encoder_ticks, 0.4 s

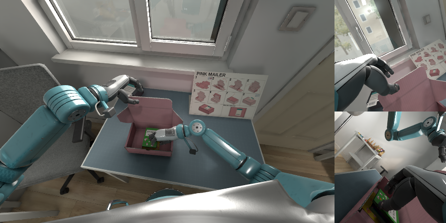R joints 16 20 -36 95 83 -50 -74, 379 16 91, 12 51 -85, 6 85 52, 29, tips 15 7 125, 21 52 125, 5 51 125. L joints 42 37 -42 128 33 -59 48, 481 52 316, 22 -49 -84, -86 31 -41, 32, tips 15 -23 124, 21 -70 125, 4 -70 125. Torso joints 326. Base. Camera 135 -11 654, 60 -9 -80, -15 -99 0
2232,2280,1634,3131,2991,1478,1206,29,15,7,125,21,52,125,5,51,125,2524,2472,1572,3501,2429,1379,2590,32,15,-23,124,21,-70,125,4,-70,125,326,0,0,2048

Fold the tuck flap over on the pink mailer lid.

2232,2280,1634,3133,2989,1478,1208,12,15,24,124,21,50,126,5,50,126,2508,2383,1563,3469,2338,1348,2660,32,16,-23,124,21,-70,125,4,-70,125,326,0,0,2048
